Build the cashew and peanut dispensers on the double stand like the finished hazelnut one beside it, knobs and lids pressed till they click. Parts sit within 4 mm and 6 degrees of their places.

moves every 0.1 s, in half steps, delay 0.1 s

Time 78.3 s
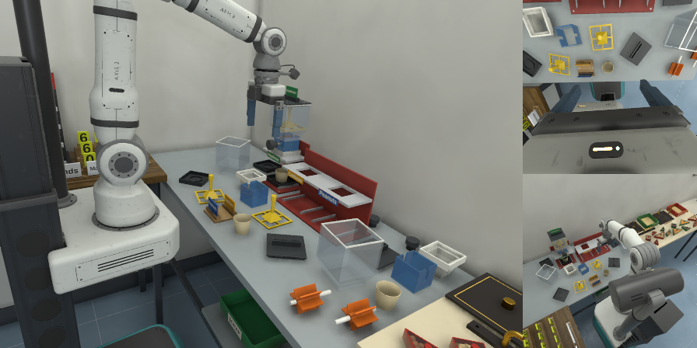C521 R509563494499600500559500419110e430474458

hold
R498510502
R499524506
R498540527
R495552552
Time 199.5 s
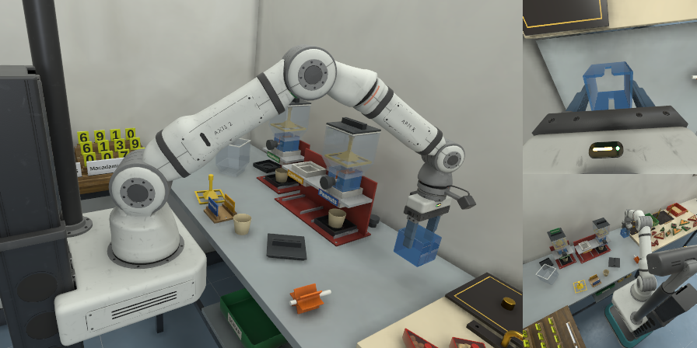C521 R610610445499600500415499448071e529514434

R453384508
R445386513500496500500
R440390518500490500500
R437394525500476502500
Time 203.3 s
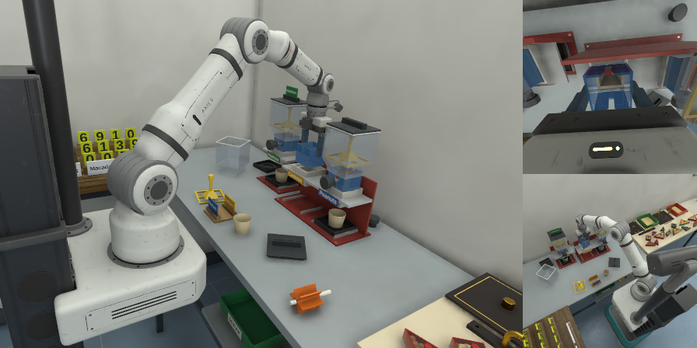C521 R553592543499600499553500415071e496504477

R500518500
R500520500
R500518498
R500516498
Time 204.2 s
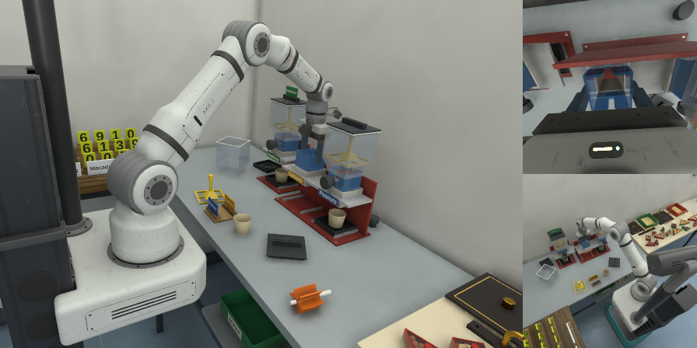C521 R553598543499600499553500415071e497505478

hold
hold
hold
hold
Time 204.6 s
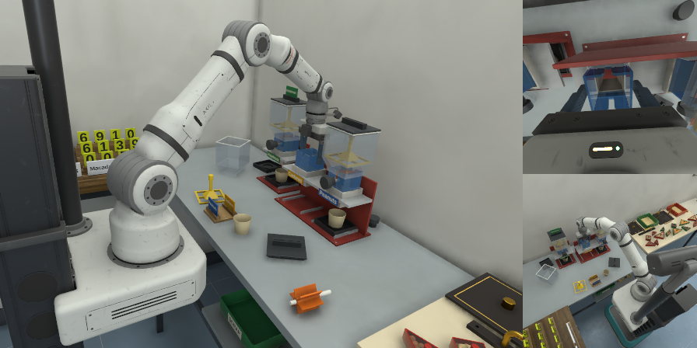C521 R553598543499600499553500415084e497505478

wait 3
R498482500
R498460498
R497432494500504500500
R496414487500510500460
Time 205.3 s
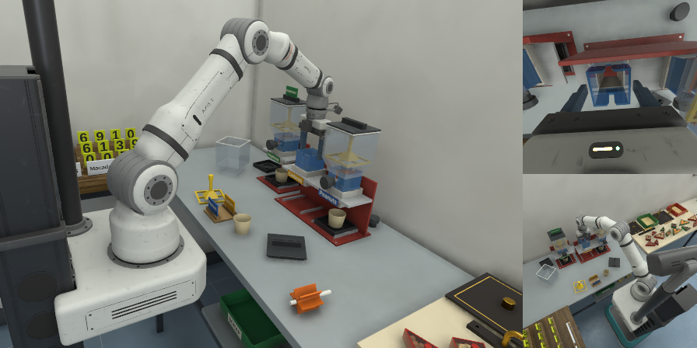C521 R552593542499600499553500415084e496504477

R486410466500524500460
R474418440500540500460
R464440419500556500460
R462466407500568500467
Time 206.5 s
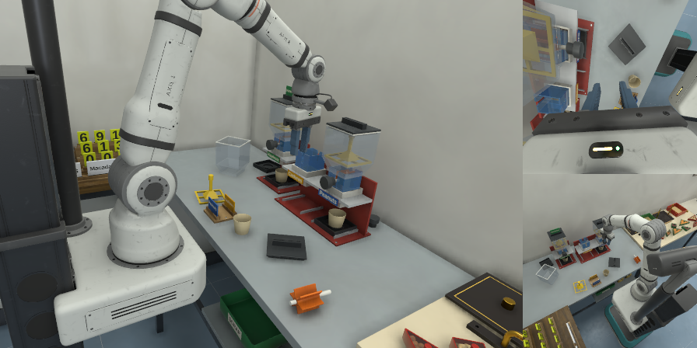C521 R535578491499600500429500430034e471478441

R490536404500572500500
R494538404500574500500
R500540405500574500500
R507542408498574500500
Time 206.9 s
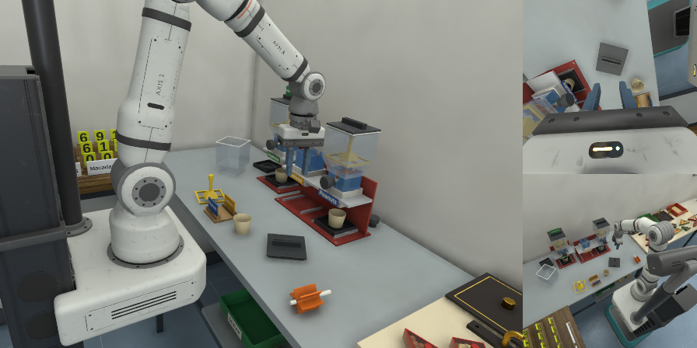C521 R533586470499600500402499478034e466476433

R515544408498574500500
R522546411500574500500
R526548412500574500500
R530550414498572500500
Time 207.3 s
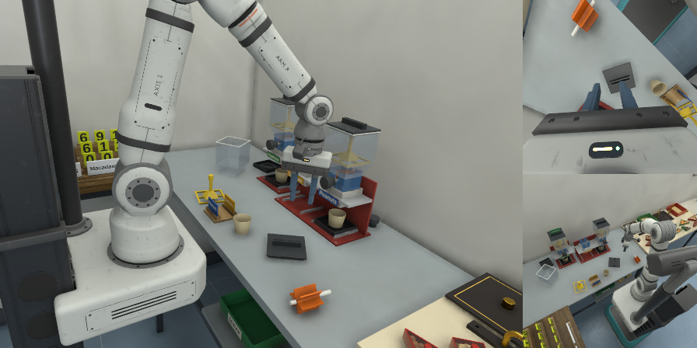C521 R537596450499600501406499534034e469476430

R537552417498572500500
R541554418498572498500
R548560421498564498500
R548564425500554500500
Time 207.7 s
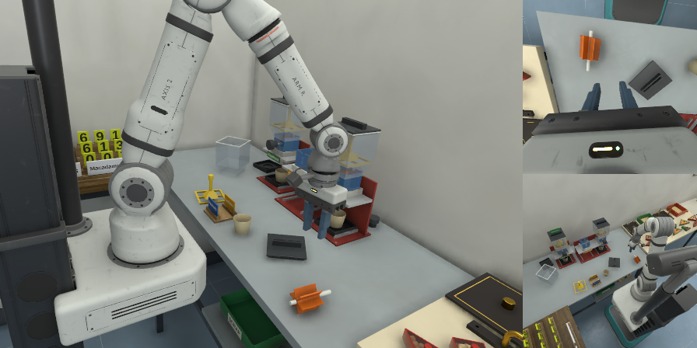C521 R544607432499600500437499578034e481479427

R543562440500536500500
R534556460498516498500
R519542481498504498500
R507528493
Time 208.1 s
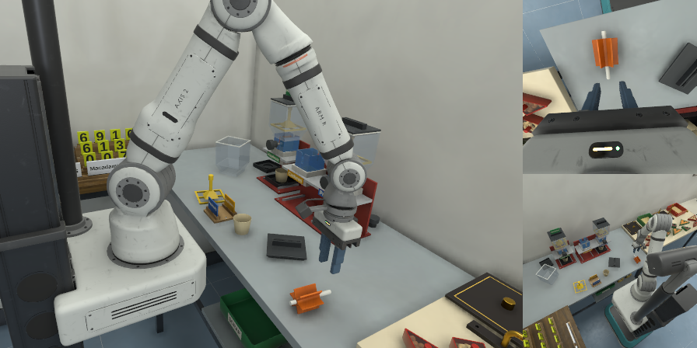C521 R552620421499600500456499590034e496486422

R502512500
hold
hold
R500500500
R500502500500502500500
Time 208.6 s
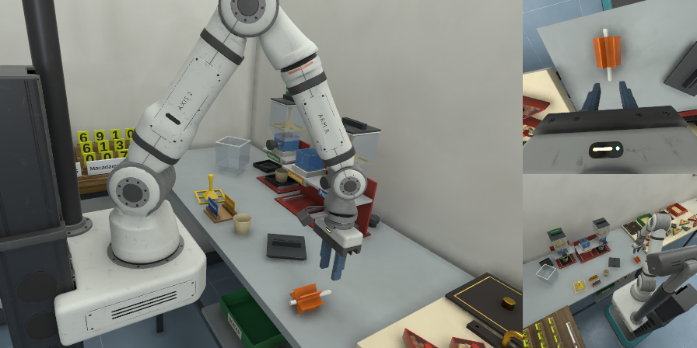C521 R553623421499600500456499590034e500488422

R500512500
R502526500500500500500
R502544500
R500556500
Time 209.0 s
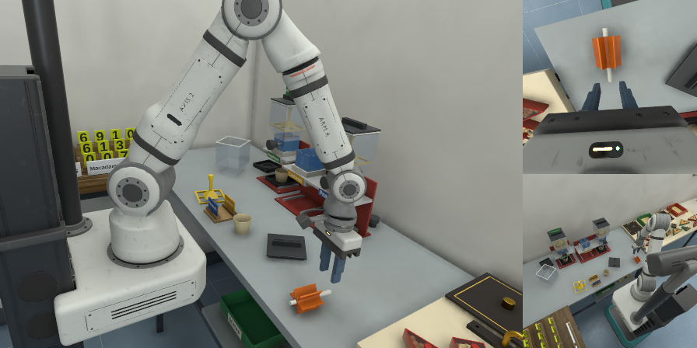C521 R553626421499600500457499590034e502489422

R500556500
R500548500
R500534500
R500520500
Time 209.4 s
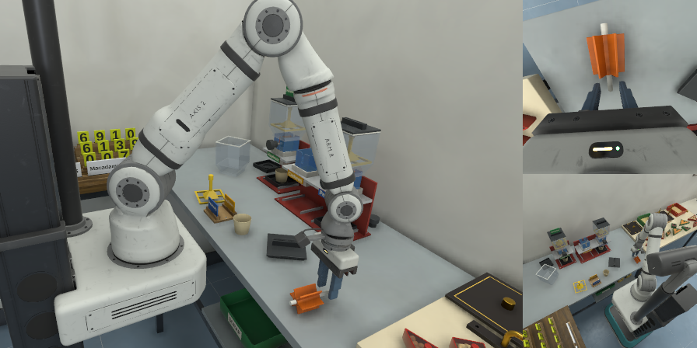C521 R553637421499600500457499590034e511496422

R500508500
hold
hold
R500500500500500500466
hold
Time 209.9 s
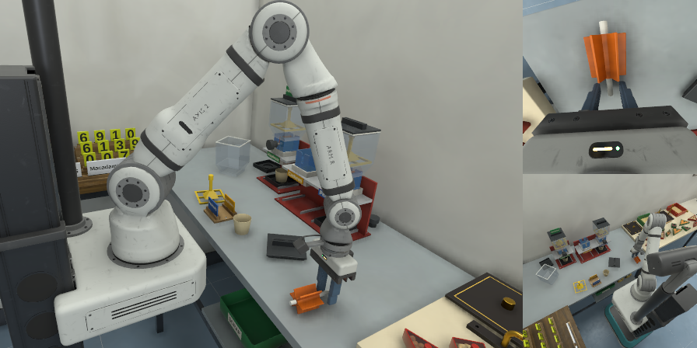C521 R553640421499600500457499590034e513497422

hold
hold
hold
hold
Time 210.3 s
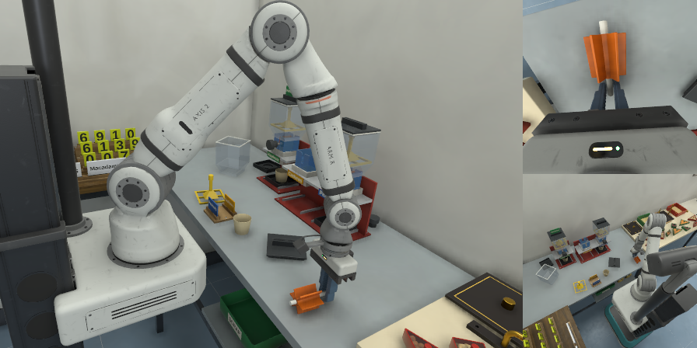C521 R553640421499600500457499590010e513497422

hold
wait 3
R498482502
R499462504
R494436515500498500500
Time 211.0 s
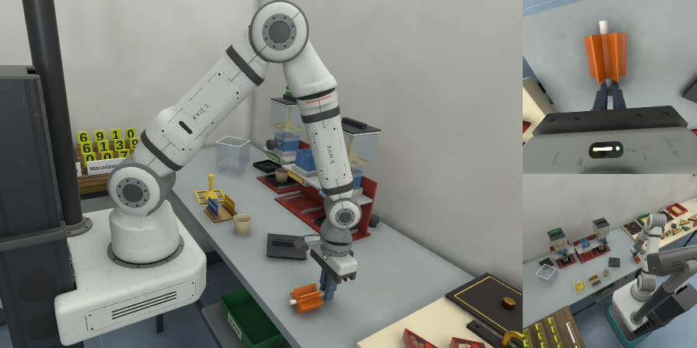C521 R553639421499600500457499590009e512497422

R493418530500492500500
R490406548500482500500
R486402561500468502500
R485402567500454502500
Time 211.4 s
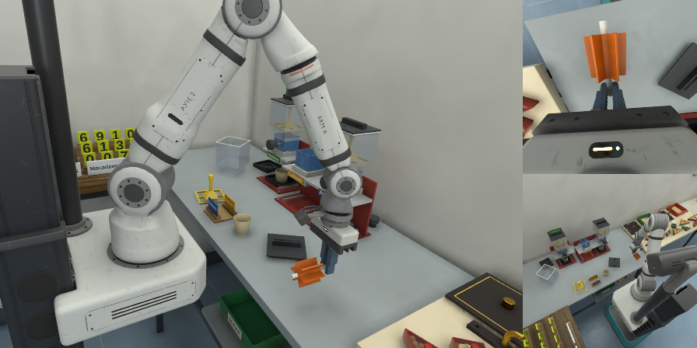C521 R552622427500600500451500587009e499487425

R485404569500442500500
R486406573500434500500
R486408575500428502500
R489412577500426502500
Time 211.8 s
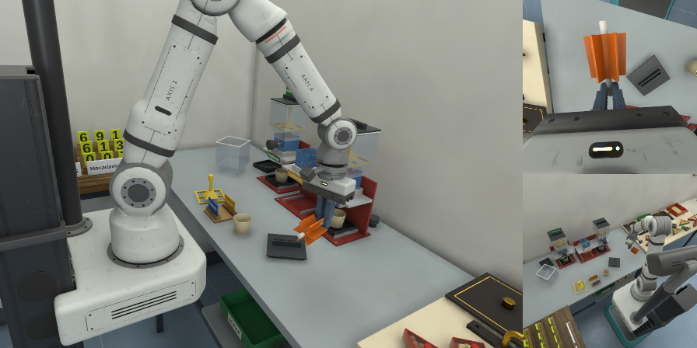C521 R548601442500600499420500560009e481480430

R489412579500428502500
R488414583500428500500
R488414585502428500500
R490416585500428502500
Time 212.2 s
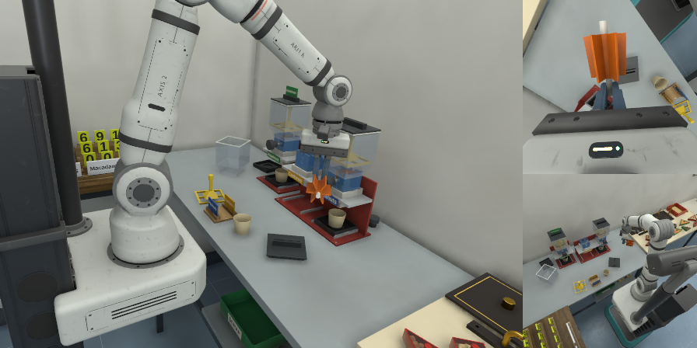C521 R546582459500600499400500509009e471477431

R492418586500428502500
R493422588500428502500
R491424591500428500500
R492426595502428500500
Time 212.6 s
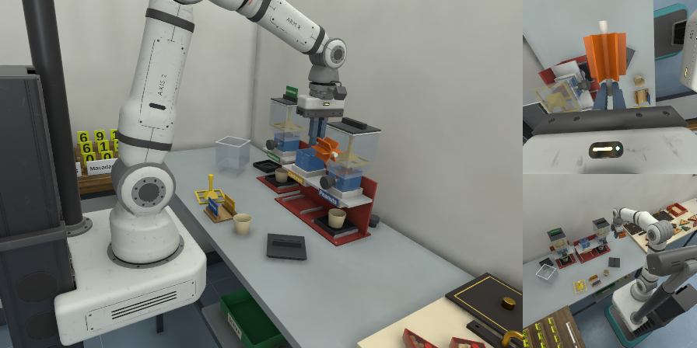C521 R544564478499600499410499456009e468477434

R494430596502428500500
R495438600500428502500
R493448605500428500500
R494464610500428500500
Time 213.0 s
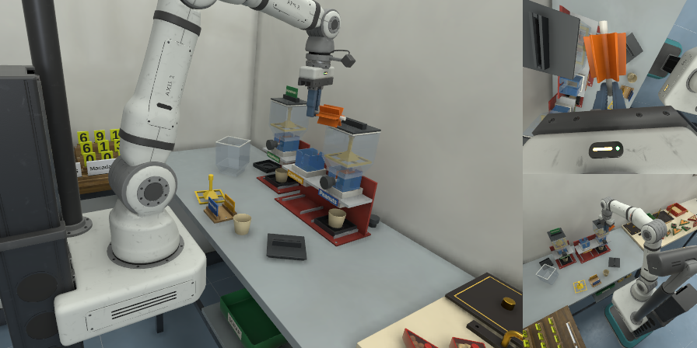C521 R542549499499600499447499415009e471478441

R495484612500430500500
R497520604500432500500
R499554589502432500500
R499584567502434500500
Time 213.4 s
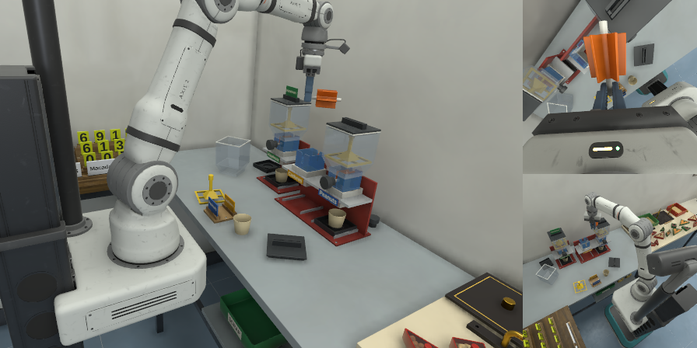C521 R541546523500600499498499400009e479484455

R500602547502436500500
R501608528500448500500
R500602514500464500500
R499588506502478500500
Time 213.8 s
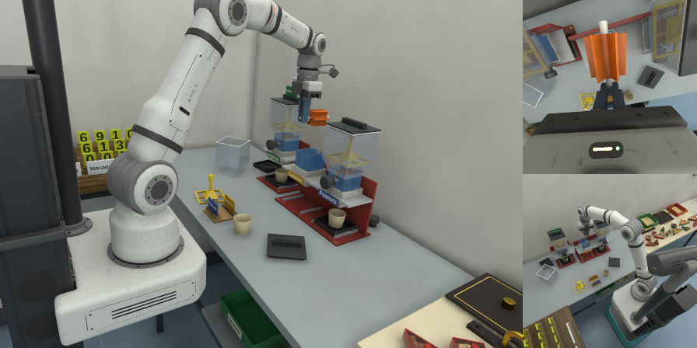C521 R541566534499600499542500409009e483490465

R499572504502488500500
R500552502500494500500
R500532500
R500514498
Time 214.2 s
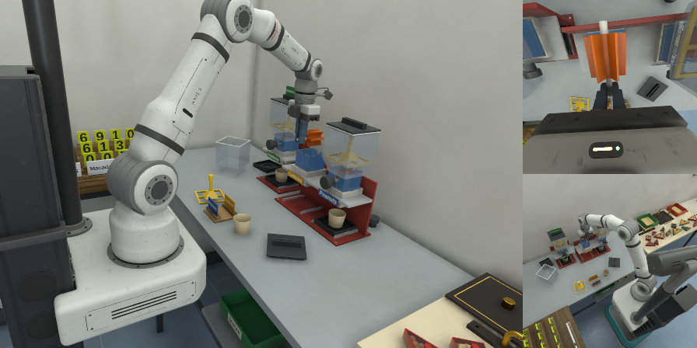C521 R541583535499600500553500415009e486493468

hold
hold
hold
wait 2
R500498500
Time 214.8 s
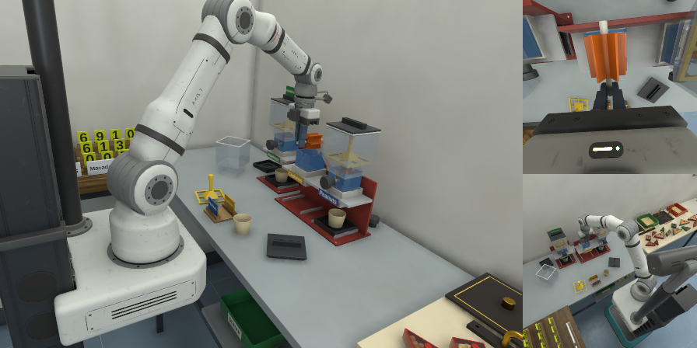C521 R541584535499600500553500415009e486493468

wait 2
R500512500
R500528498
R500544498
R500550500
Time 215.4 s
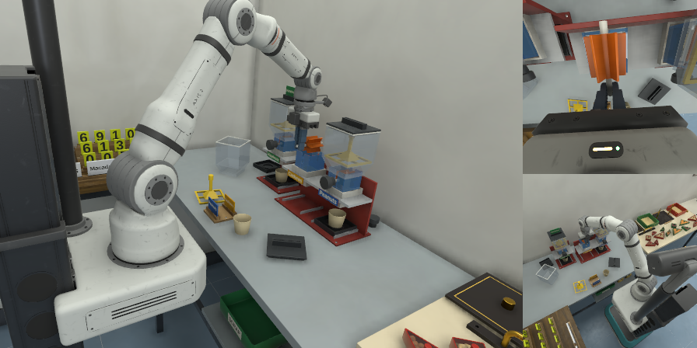C521 R541589535499600499553500415009e487494469

R500554500
R500554500
R500540500
R500524500
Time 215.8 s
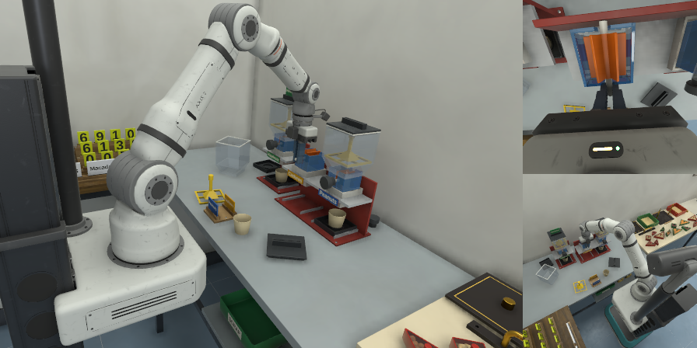C521 R541600535499600499553500415009e489497472

hold
R498502498
hold
hold
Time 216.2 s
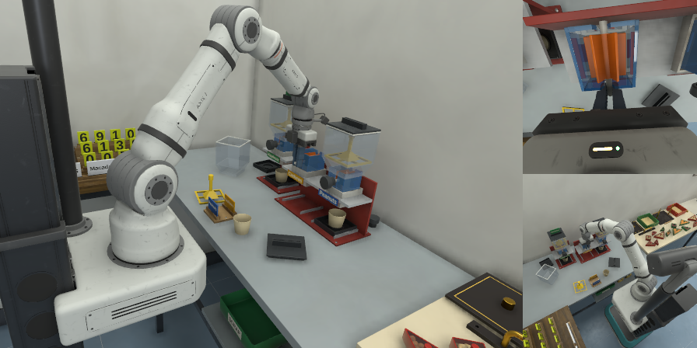C521 R541602535499600499553500415009e490498473

R500498500500500500517
hold
hold
R500500500
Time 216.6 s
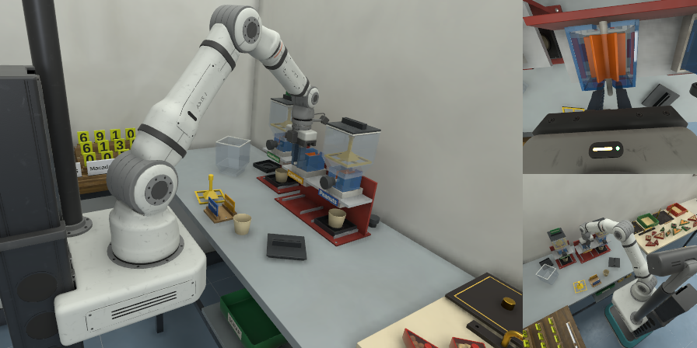C521 R541602535499600499553500415025e490498473

hold
hold
hold
R500482500
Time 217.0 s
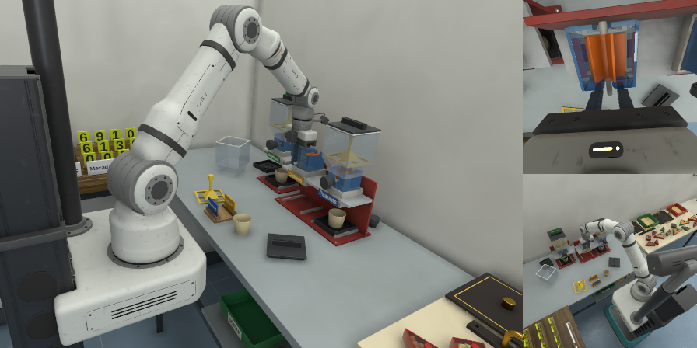C521 R541602535499600499553500415026e490498473

R500462500
R499434496
R501414494500500500534
R504396487500502500500
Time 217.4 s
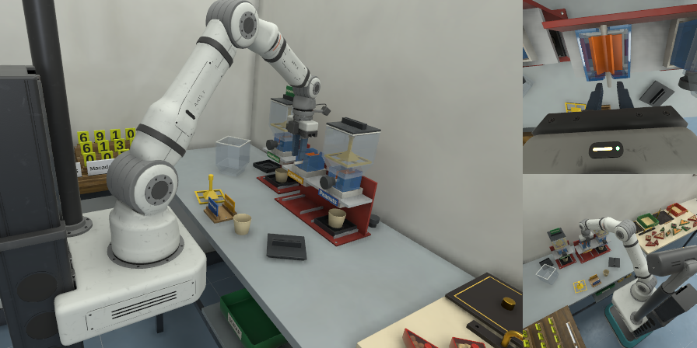C521 R541592535499600500553500415026e488495471

R506388477498504502500
R510388464499510504500
R514392451497518507500
R518400438495526509500
